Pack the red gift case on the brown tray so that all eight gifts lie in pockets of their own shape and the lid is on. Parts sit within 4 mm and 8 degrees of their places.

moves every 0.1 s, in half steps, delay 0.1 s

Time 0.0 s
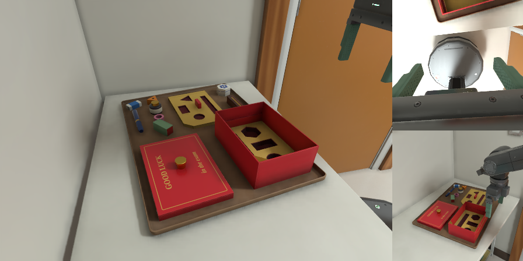C535 R580546365500600500482500598110e658437364

hold
B502497500
B509490500
R500500502 B517481500
B526471500
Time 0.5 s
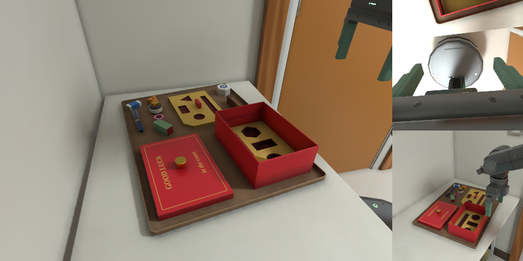C535 R578546367500600500482500598110e656437365

B532463500
B537458500
B540455500
B542453500
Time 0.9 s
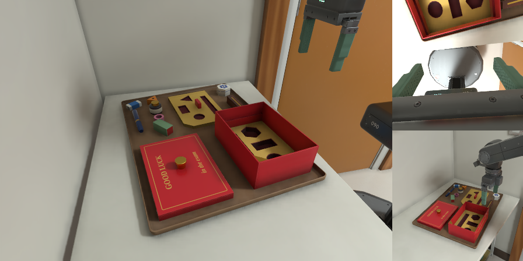C535 R558546383500600500482500598110e635437382

B541453500
R500500500 B539456500
B534461500
B528468500
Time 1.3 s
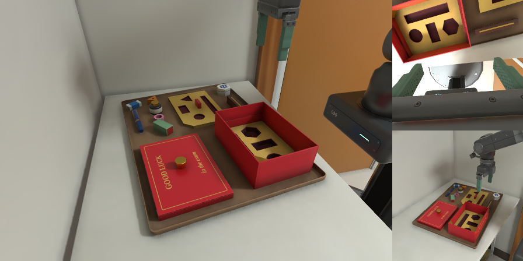C535 R539546398500600500482500598110e619437395

B521476500
B513486500
hold
hold
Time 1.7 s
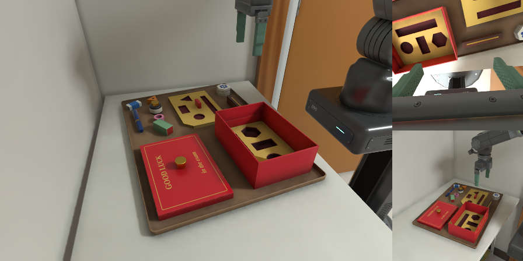C535 R530546405500600500482500598110e608437404

hold
hold
hold
hold
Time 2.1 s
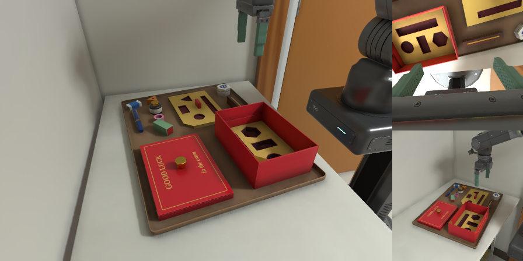C535 R530546405500600500482500598110e608437404

hold
R497516520500494500460
R495536542500488500460
R490554565500484500460
R489564579500480500500
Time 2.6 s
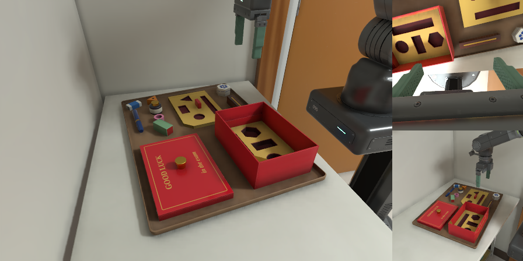C535 R530550409500600500478500598110e604437404

R488568585500478500462
R488568585502478502500
R490570585502478502500
R490570585500476500500
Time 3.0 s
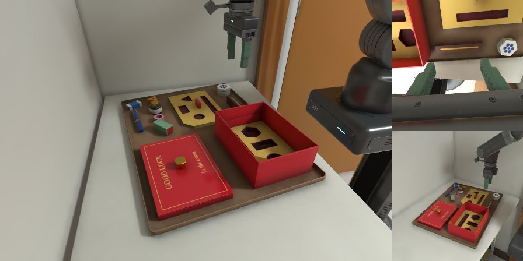C535 R527565427500600500463501593070e590441408

R488570585500476500500
R488568585502478502500
R488568583502478502500
R489566581502478502500
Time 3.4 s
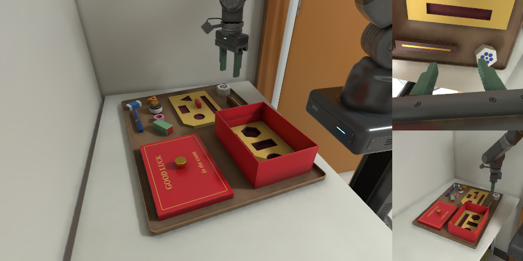C535 R524580446500600499447501585062e574448418

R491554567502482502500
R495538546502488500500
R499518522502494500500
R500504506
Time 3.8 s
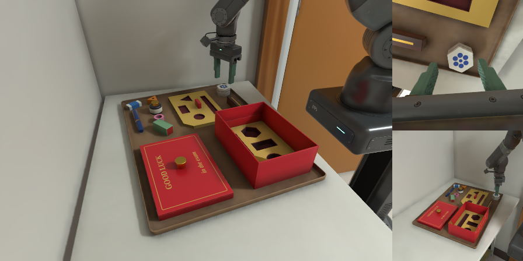C535 R522593460500600500436501577062e563457428

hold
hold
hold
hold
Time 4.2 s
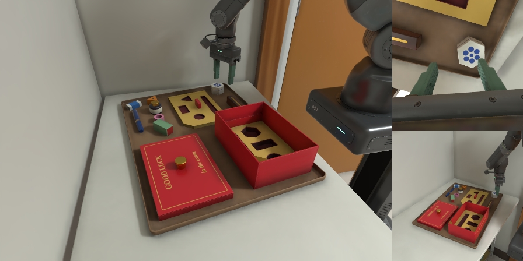C535 R522593461500600500436500577062e562458429

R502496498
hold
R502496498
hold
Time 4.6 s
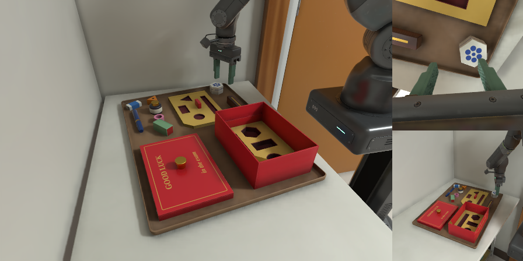C535 R522593461500600500436500577062e562457429

R502498498
R500500500
R489500509500498500500
R475504518500494500500
R473520518500494500500
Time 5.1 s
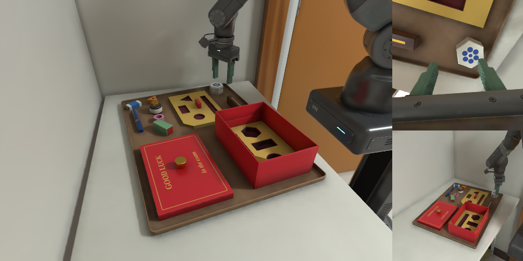C535 R519593463500600500434500575062e561459430

R479534513500494500500
R488536507
R498530502
R502516500
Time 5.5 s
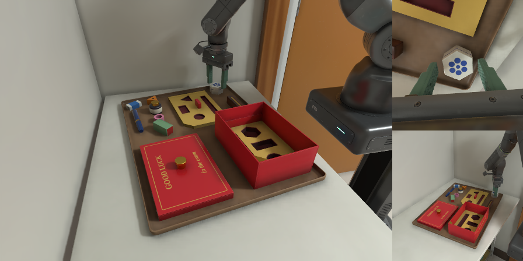C535 R516600465501600500432500574062e556464432

hold
hold
R502498498500498500475
R502498498
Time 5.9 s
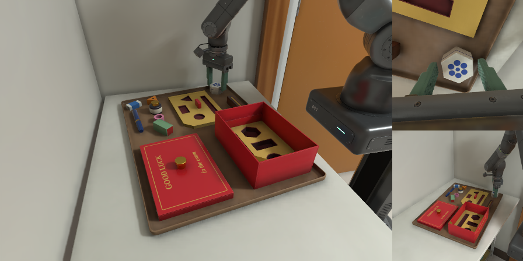C535 R516602465500600500432500573062e554465433

hold
hold
hold
hold
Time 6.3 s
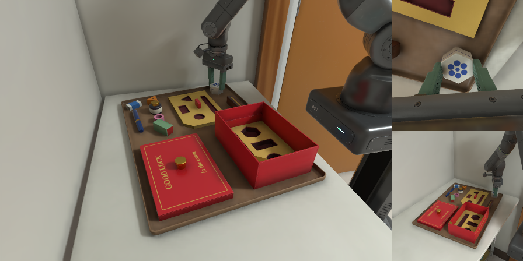C535 R516602465500600500432500573045e554465433

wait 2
R502474498
R504450494
R508432477500498500500
R513426457500496500500
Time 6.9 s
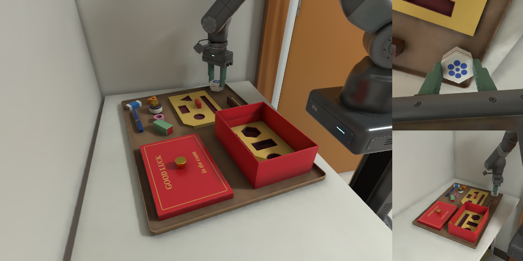C535 R516597465500600500432500573045e557462432

R517434433500496500500
R522448414500496500500
R526464404500496500500
R527474402498496500500
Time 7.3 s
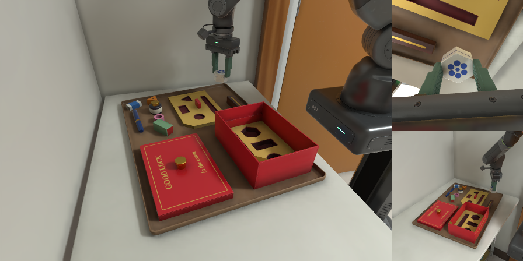C535 R519583451500600500430500571045e569452421

R527482400498496500500
R527486400500496500500
R527490400500496500500
R525492398498496500500
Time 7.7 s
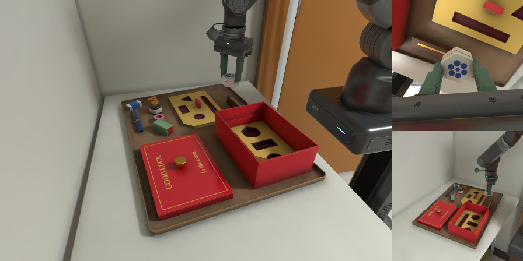C535 R526578427500600501427499569045e579445407

R525496398498496500500
R527498398498496500500
R527500400498496500500
R524500404498496500500
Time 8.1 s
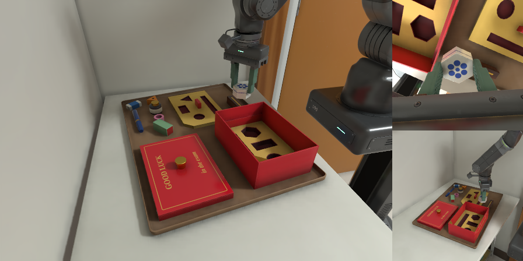C535 R531578407500600500425500567045e583444400

R521500422
R514498445500498500500
R506498472
hold
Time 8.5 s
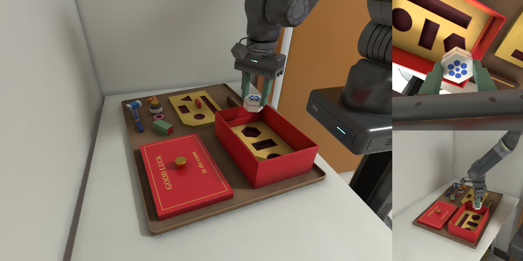C535 R535578390500600500424500565045e587443393

R500500500
hold
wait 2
R502500502
R500500504
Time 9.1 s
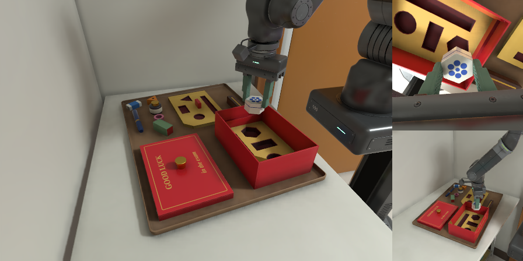C535 R535578389500600500424500565045e587443392

hold
hold
hold
R502522500
R502548500
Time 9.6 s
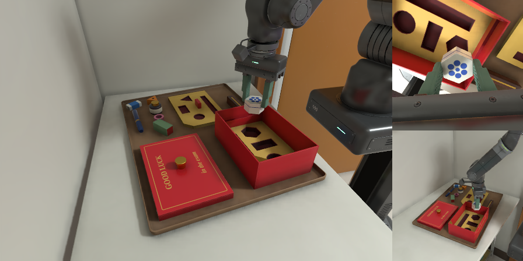C535 R535578390500600500424500565045e587443393

R502568500
R502576500
R502562500
R502540502
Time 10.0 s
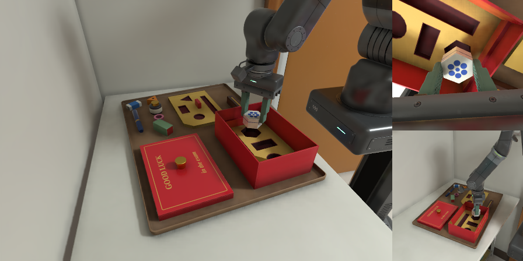C535 R535592389500600500424500565045e574449387

R502530502
R502528502498500500510
R502516500498500500507
hold
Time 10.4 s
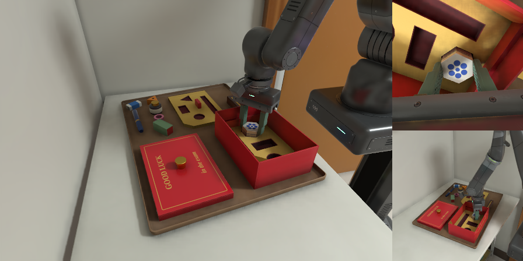C535 R535600390500600500424500565045e567455385

hold
hold
hold
hold
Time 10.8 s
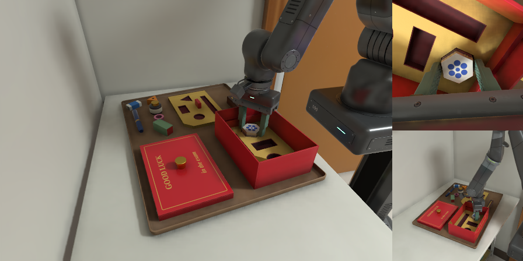C535 R535601389500600499424500565052e566455384

hold
R500476500
R502450500
R502426502
R498416502500500500524
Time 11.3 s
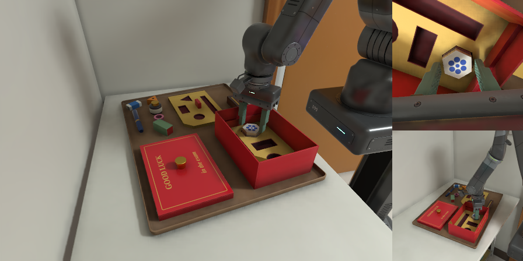C535 R535595389500600499424500565052e571451386

R480426503
R456446507
R429470511
R407486514
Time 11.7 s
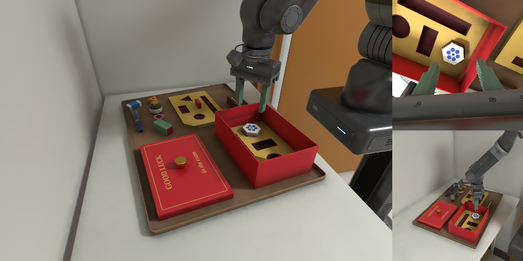C535 R530580390500600499424500565069e582445392

R399504517
R401516517
R403526517
R403530517
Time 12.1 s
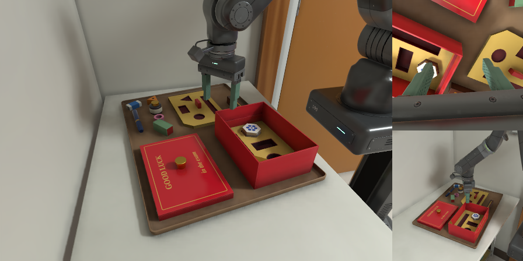C535 R506581394500600499424501565076e565454393

R403530517
R405532514
R407532514
R411532514
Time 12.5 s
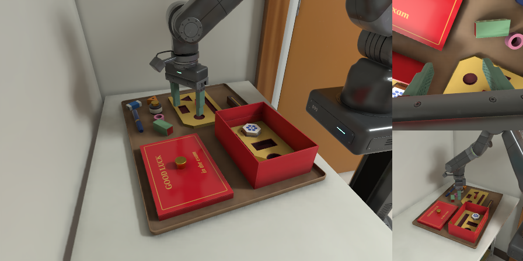C535 R487587397501600499424501565076e553463393

R427524513502500502500
R448516508
R476506504
R494502502
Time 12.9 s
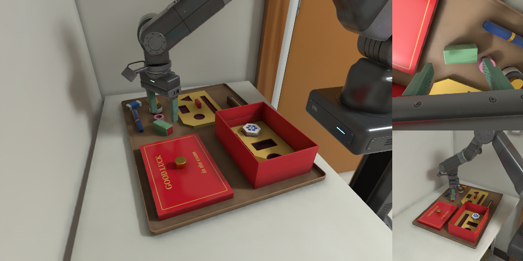C535 R471593400500600500424500565076e542474394

hold
R502498500
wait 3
R502498498
hold
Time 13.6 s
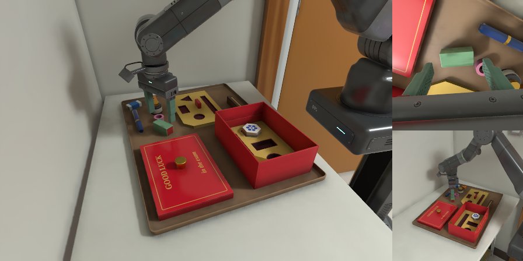C535 R470593400500600500424500565076e541475394

hold
hold
R504516502500502500492
R504534502
R504540500
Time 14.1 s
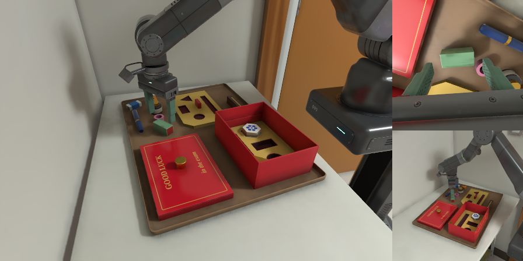C535 R471596400500600500424500565076e540477394

R502532500
R502518500
hold
hold
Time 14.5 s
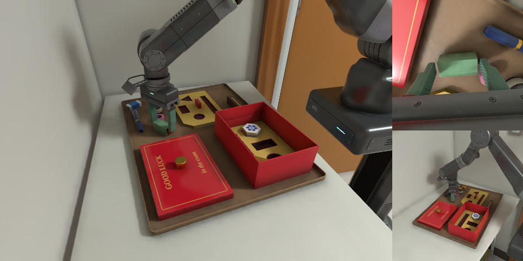C535 R471602400500600500424500566068e538479393

R502498500500500500483
hold
hold
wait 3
R502474500500498500500
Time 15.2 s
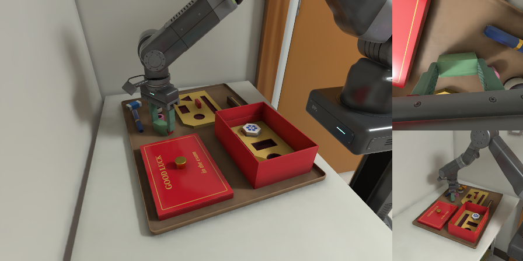C535 R471602400500600500424500566059e538479393

R506450498500492500500
R524430492500480500500
R543424487500470500500
R563432478500466500500
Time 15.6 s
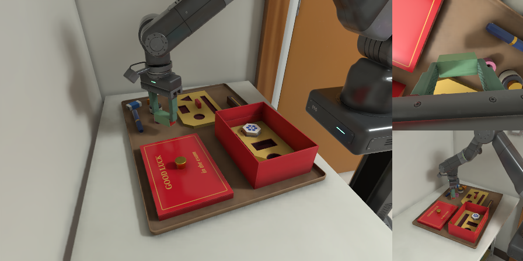C535 R474591399500600500418500557059e543473394

R578450473500464500500
R588464470500464500500
R592472470500464498500
R592482468500464498500
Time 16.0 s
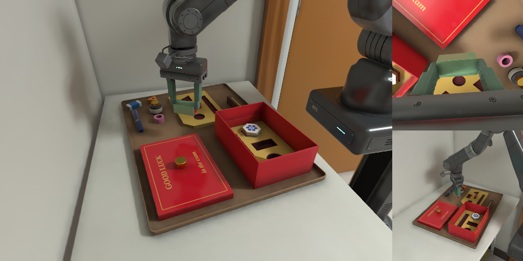C535 R494580392500600500405500530059e561457391

R592488468500464500500
R594490468500464500500
R596492467500464498500
R594496468498464498500
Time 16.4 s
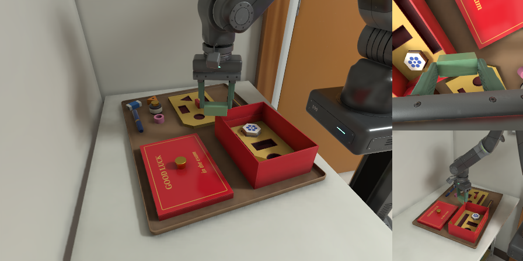C535 R511578385500600501400499506059e571451389

R594498470498466500500
R594498470500466500500
R592496470500466498500
R574498475500470498500
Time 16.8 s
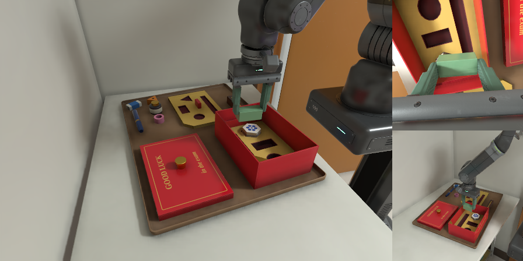C535 R532578378500600500402500479059e584445388

R555498482500478500500
R530498492
hold
hold
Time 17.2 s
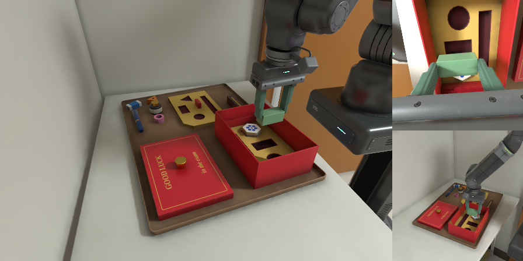C535 R542578375500600500406500467059e592442387

hold
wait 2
R500500500
hold
hold
